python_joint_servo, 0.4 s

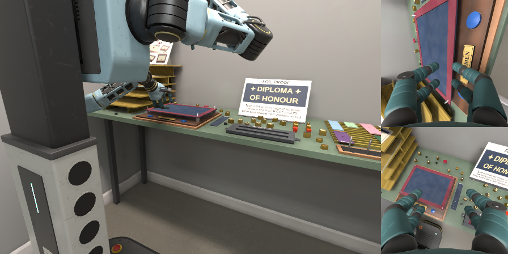R joints 78 35 -44 110 -116 102 -51, 532 -117 1177, 58 21 -79, 34 -94 0, 79, tips 18 -48 131, 19 48 131, -19 48 131, -19 -48 131. L joints 2 6 -41 123 -26 -82 37, 469 52 903, 76 -1 -65, -65 1 -76, 22, tips 18 21 131, 19 -17 130, -19 -17 129, -19 21 131. Torso joints 700. Base. Camera -350 -513 1074, 85 44 -29, 46 -89 2
right.servo_j([1.354, 0.610, -0.774, 1.924, -2.031, 1.781, -0.898])
right.gripper.move(0.079)
right.move_thumb(0.018, -0.048, 0.131)
right.move_index(0.019, 0.048, 0.131)
right.move_middle(-0.019, 0.048, 0.131)
right.move_ring(-0.019, -0.048, 0.131)
left.servo_j([0.036, 0.108, -0.720, 2.153, -0.445, -1.425, 0.651])
left.gripper.move(0.022)
left.move_thumb(0.018, 0.021, 0.131)
left.move_index(0.019, -0.017, 0.130)
left.move_middle(-0.019, -0.017, 0.129)
left.move_ring(-0.019, 0.021, 0.131)
torso.move(0.700)
base.move(0.000, 0.000, 0.000)

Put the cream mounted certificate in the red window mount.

right.gripper.move(0.080)
right.move_thumb(0.019, -0.048, 0.131)
right.move_middle(-0.019, 0.048, 0.132)
left.servo_j([0.032, 0.133, -0.694, 2.181, -0.424, -1.420, 0.636])
left.gripper.move(0.025)
left.move_index(0.019, -0.020, 0.131)
left.move_middle(-0.019, -0.020, 0.131)
